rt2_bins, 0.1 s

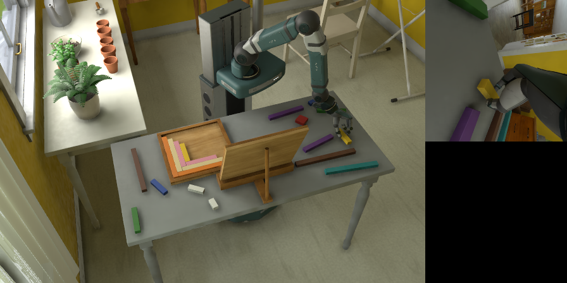R 521 213 783, 48 -28 -83, 42 91 -7, 9, tips 15 29 124, 15 64 125, 6 44 71. Base. Camera 1311 -1060 2216, -58 39 -72, 60 80 -5

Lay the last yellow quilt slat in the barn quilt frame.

0 127 125 135 131 131 121 255 128 128 128 128 128 128 128 128 127 128 128 128
